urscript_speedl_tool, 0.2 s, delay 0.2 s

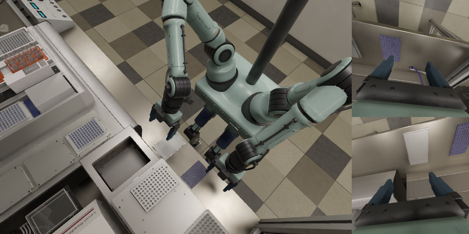R -1 763 342, -23 95 -21, 67 0 -75, 94. L 225 826 160, -21 96 -18, 67 0 -74, 84. Camera 1698, 7 89 45, 100 -7 0

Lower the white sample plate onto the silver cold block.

speedl(in_tool([-0.124, -0.199, -0.027, -0.01, -0.42, 0.00]), a=5) # right
rq_move(0) # right
speedl(in_tool([-0.001, -0.001, -0.003, 0.00, 0.00, 0.00]), a=5) # left
rq_move(26) # left
